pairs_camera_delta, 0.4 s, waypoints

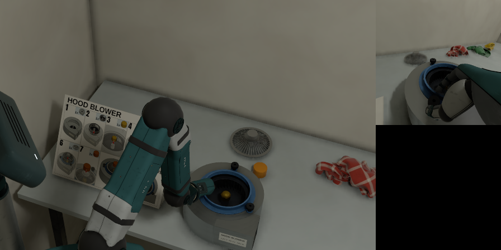R 29 211 1866, -21 24 95, 95 -20 26, 21, tips 15 23 124, 14 73 126, 6 43 74. Base. Camera 1569, 4 -73 -68

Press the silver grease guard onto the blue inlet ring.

position x=+29 y=-39 z=-13 rotation rx=-6.1 ry=-1.3 rz=-7.4 grip=+16 thumb thumb_x=+1 thumb_y=-11 thumb_z=+0 index index_x=+1 index_y=+9 index_z=-1 middle middle_x=+0 middle_y=+0 middle_z=+0 | base forward=+0 left=+0 turn_left=+0.0
